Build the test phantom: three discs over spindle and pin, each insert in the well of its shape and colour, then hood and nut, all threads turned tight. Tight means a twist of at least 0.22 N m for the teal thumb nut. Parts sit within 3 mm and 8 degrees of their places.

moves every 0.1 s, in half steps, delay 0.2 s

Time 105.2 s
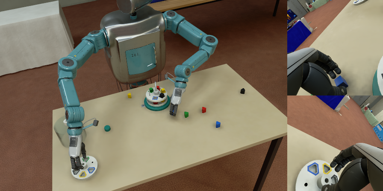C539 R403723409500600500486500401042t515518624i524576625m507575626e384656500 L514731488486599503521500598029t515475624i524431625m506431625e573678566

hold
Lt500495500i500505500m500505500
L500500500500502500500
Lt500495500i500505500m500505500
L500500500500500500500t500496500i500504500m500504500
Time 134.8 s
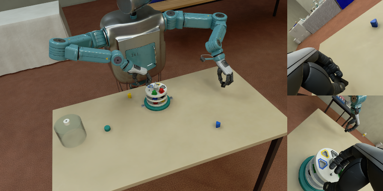C539 R472702518503600502599496510030t515524624i524570626m506569625e379632506 L582714521501600499439501579011t515467624i524441625m506441625e597663609

R472522517500460502500 L390480494500494502500
R472522519500462500500 L390480496500496500500
R472522519498462500500 L390480498502496500500
R472524519498460502500 L390480498502494500500t500492498i499505498m500504498e462502405
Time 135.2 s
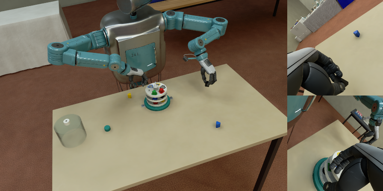C539 R466707522502600502593497537030t515524624i524570626m506569625e375639506 L559710520500600499436501577012t515467624i524441625m506441625e593666594

R472522517498460502500 L390482496500494500500e452486401
R472524517500462500500 L390480496500494500500e446462401
R472524517500462500500 L390480496t501491498i499504499e434444403
R472526517498462500500 L390480496502496500500e422434407
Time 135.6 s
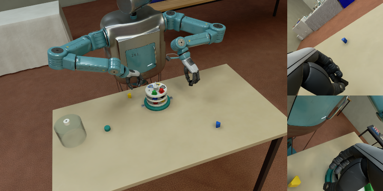C539 R460712526501600502578498562030t515524624i524570626m506569625e374644505 L536706520500600499432501574011t515467624i524441625m506441625e583663573

R474524520498462500500 L392482496502494502500e414428416
R474526520500462500500 L392488498500494502500t501493498e407428428
R476528518500462500500 L398496498500494500500t500494498i499504499m500504499e403432440
R478530516498462500500 L424508499t500495499m500503499e423448461
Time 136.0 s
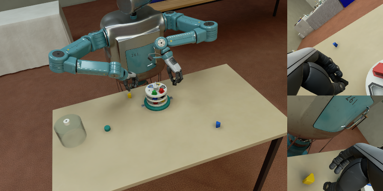C539 R454717530501600501558498581030t515524624i524570626m506569625e375648504 L513702519500600500430500571011t515467624i524441625m506441625e565648555

R482530512498464502500 L454516499i499503499e450470479
R488524508498472502500 L480514500500498502500t500495499e478486492
R494518504500480500500 Lt500496499m500502500e494496498
R498510502500490500500 Lt500497499i500502500
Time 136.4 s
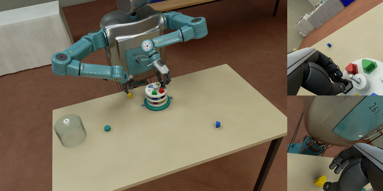C539 R450723533500600500536500593030t515524624i524570626m506569625e379650502 L502705519501600500428500569012t515467624i524441625m506441625e553641549

Lm500501499
Lt500498499i500501499m500501499
Lt500499499i500501499
R500502500 Lt500499500
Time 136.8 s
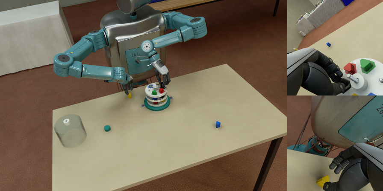C539 R450725533500600500532500595030t515524624i524570626m506569625e380651502 L502705519500600500428500569012t515468624i524441625m506440625e553641549

R500508500500502500500 L500500502498498500500t501495499i499502500m500502499
R500514498 L500502504496496500500t501490498i499504499m500504499e494486500
R500520498500502500500 L500506504t501489497i499505498m500505498e490482500
R500526500498502500500 L500506502498498498500t501491497i499505498e492482500
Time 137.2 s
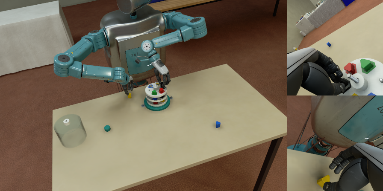C539 R450726533500600500533499594030t515524624i524570626m506569625e380652502 L502705519500600499427501568012t516467624i524441625m506441625e552640549

R500524500 L500508502t500494498i499504499m500504498
R500518500 L500510500t500495499m500503499
L500514500
L500512500i499503499
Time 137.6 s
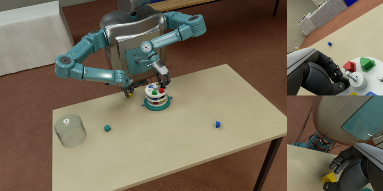C539 R450731533500600500534500594030t515524624i524570626m506569625e381654501 L502707520501600498426502568011t516467624i524441625m506441625e551638549

R500500500 L500508500t500496499
Lt500497499i499502499m500502499
Lt500498500i500502500m500501500
Li500501500
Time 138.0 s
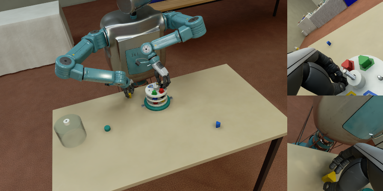C539 R450731533500600500534500594030t515524624i524570626m506569625e381654501 L502708519501600498426502568012t515467624i524441625m506441625e551639549

Rt500502500i500496499m500498500 Lt500498500
Rt500504500i500494499m500495500 Lt500499500i499500500m500501500
Rt500504500i500495500 Lt500501500m500500499
Rt500504500i500496500m500495500 Li500499499m500499499
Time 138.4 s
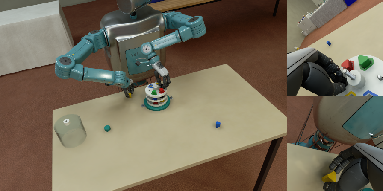C539 R450731533500600500534500594028t515525624i524568625m506568625e381654501 L502708519501600498426502568013t515468625i524441626m506440625e551639549

Rt500503500i500496500m500495500 L500498500t500502500i500498500m500498500
Rt500503500 L500482500t500503499i500497499m500497500
Rt500503500i500498500 L504464498500502500500t500506499i500493500m500493500
L520456482500506500500t500507500i500491500m500491500
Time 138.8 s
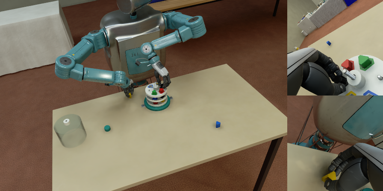C539 R450731533500600500534500594017t515530624i524562625m506562625e381654501 L502708520501600498426502568016t515470625i524439625m506439625e551639549

Rt501508498i499497499m500496498 L539462465500510500500t500504500i500494500m500494500
Rt501513496i499494498m500493497 L559484447500514502500i500497500
R502498500t501513496i499493498 L573508435500516502500e557506533
R502482500500504500500t501512496i499492498m500493498 L579524429502516500500e555516531
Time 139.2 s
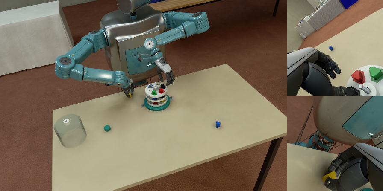C539 R450731533500600500534500594011t516534624i524561625m506559624e381654501 L509700513500600498431502573030t515476624i524431625m506431625e559635554

R506464500500512500500 L579530429500516500500e545520527
R520448496500522500500i498493498 L579534429500516500500
R538438495500532502500t500510497i498495498m499495498e504464500 L579536431500518500500
R552438493502536502500t500508497m500496498e516460496 L579536431500518500500
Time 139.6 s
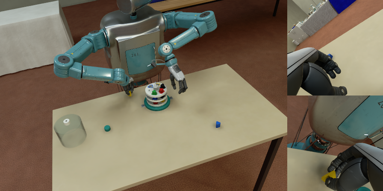C539 R452724532500600499542501591010t516534624i524560625m507558625e379651502 L525706498500600499440501580030t515476624i524430625m506431625e569639559

R562442491502538500500t500507498i499496499m500497499e524460494 L579536429498516500500
R568446489500540498500t500506498 L577534429498516500500
R570450489500540500500t500507498 L577538431500518500500
R572452489500538500500 L579536429500518500500e496532492
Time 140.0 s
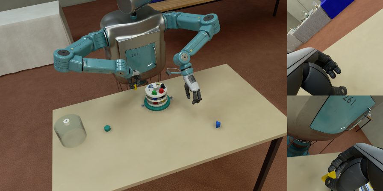C539 R464712531499600500565501576011t516533624i524560625m506558625e384642501 L542713483500600500451500587030t515476624i524430625m506431625e573646562

R574454489500538498500t500506499 L577536429498516500500e486532484
R574458489500540498500i500497499m500498499 L573534431498516500500
R576464489500540500500t500505499 L569534435500516500500
R576482487500538500500e570442509 L555526447498512500500
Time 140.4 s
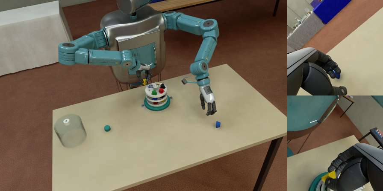C539 R480702528499600500584501555011t516533624i524560625m506558625e395633500 L559721469500600501462499592031t515476624i524430625m506431625e571653559

R568502489500534498500t500503499i499498499m500499499e570446513 L539520463498508500500
R544520493498528498500t500502499e558462513 L518510480
R520528496500520500500e540474511
R504522500500510500500t500505499m500498500e518484506
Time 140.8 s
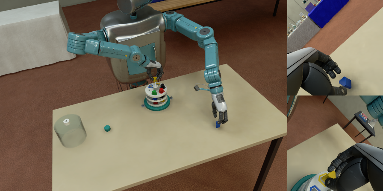C539 R494702526499600500594501533012t516532624i524560625m506559625e409622502 L568725461500600501468499595031t515476624i524430625m506431625e565660555

Rt500509498i499495499m500496499
Rt501511497i499494498m500495498
Rt500509497
R500500500500500498500t500507498i499495499m500496499
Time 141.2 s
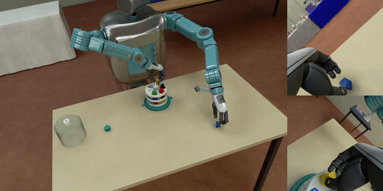C539 R494704526499600500596501528011t516533624i524560625m506559625e411621503 L567725461500600500468500595031t515476624i524430625m506431625e565660555

R498502498500500496500t500506498i499496499m500497499 L500506500500502500500
R498506498500500492500t500506499 L500514500
R498508500t500505499i499497499 L498522500
R498508502500500496500t500504499m500498499 L498526500
